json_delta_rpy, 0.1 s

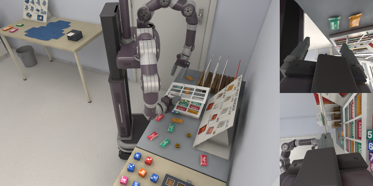R 261 -280 126, 79 61 -5, 4 -13 -99, 3. L 286 5 85, -37 -52 -77, 63 -75 21, 94. Base. Camera 100 -1232 1016, -6 75 -66, 100 4 -5

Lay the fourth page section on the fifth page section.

{"right": {"position": {"x": -4.2, "y": 0.7, "z": -15.3}, "rotation": {"roll": 1.0, "pitch": 0.7, "yaw": -0.6}, "grip": 0.00}}
